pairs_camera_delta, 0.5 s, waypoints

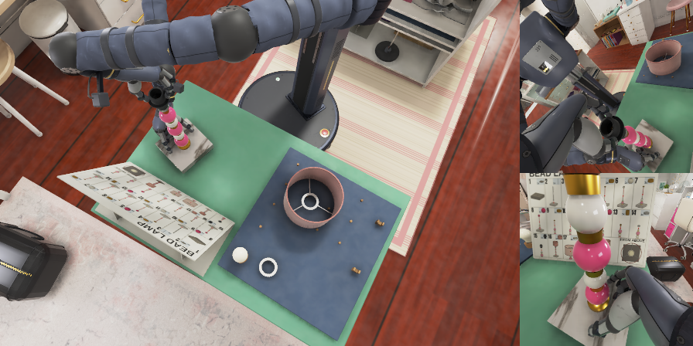R -269 -112 1122, 45 60 66, -64 73 -23, 59, tips 16 -4 125, 15 97 125, 6 43 75, -10 41 66, -22 39 59. L -256 -195 825, 0 30 95, -92 37 -12, 36, tips 14 -20 124, 24 -71 126, 7 -72 126, -10 -43 56, -22 -42 51. Base. Camera 1081, 0 -30 -95

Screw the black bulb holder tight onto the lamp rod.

R: position x=+0 y=+1 z=+13 rotation rx=+0.3 ry=-0.7 rz=+0.2 grip=-2 thumb thumb_x=-11 thumb_y=+1 thumb_z=-2 index index_x=-1 index_y=-1 index_z=+0 middle middle_x=+0 middle_y=+0 middle_z=+0 ring ring_x=+0 ring_y=+0 ring_z=+0 little little_x=+0 little_y=+0 little_z=+0 | L: position x=-1 y=+1 z=+1 rotation rx=-0.2 ry=-17.4 rz=-55.6 grip=+6 thumb thumb_x=+1 thumb_y=+2 thumb_z=+0 index index_x=+0 index_y=-6 index_z=-1 middle middle_x=+0 middle_y=-2 middle_z=+0 ring ring_x=+0 ring_y=+2 ring_z=+6 little little_x=+1 little_y=+3 little_z=+6 | base forward=+0 left=+0 turn_left=+0.0
